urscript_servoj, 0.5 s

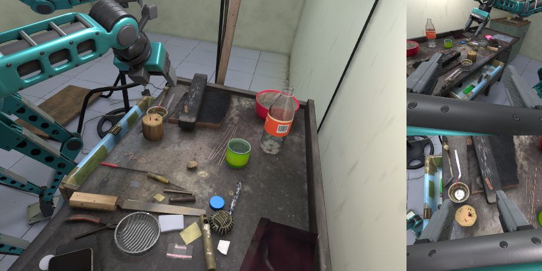R joints -11 71 11 115 -92 59 -36, 434 -341 177, 49 43 -76, 75 -64 13, 65. L joints 41 30 -25 74 125 -87 99, 492 113 247, -15 -99 -7, -99 16 -7, 94. Torso joints 134. Camera 241 -877 466, 41 66 -63, 87 -48 7
servoj([-0.1993, 1.2408, 0.1922, 2.0073, -1.5978, 1.0252, -0.6198]) # right
rq_move(79) # right
servoj([0.7080, 0.5233, -0.4406, 1.2889, 2.1771, -1.5183, 1.7340]) # left
rq_move(0) # left
set_torso([0.134])

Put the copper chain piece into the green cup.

servoj([0.4020, 1.0711, -0.2753, 1.7660, -1.7075, 1.3626, -0.7145]) # right
rq_move(130) # right
servoj([0.7085, 0.5228, -0.4407, 1.2874, 2.1776, -1.5195, 1.7333]) # left
